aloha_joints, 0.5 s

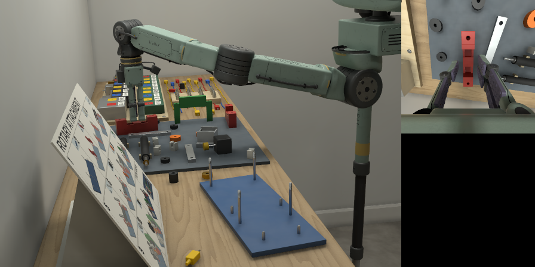R joints -3 104 85 58 80 102 123, 799 -291 70, 0 0 -100, -1 100 0, 40. Torso joints 589. Base. Camera 1058 1336 483, -26 -92 -29, -96 29 -5
[-0.048, 1.819, 1.491, 1.004, 1.402, 1.772, 2.152, 0.33, 0.589, 0.000, 0.000, 0.000]

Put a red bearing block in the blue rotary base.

[-0.057, 1.803, 1.498, 1.025, 1.408, 1.754, 2.143, 0.33, 0.589, 0.000, 0.000, 0.000]
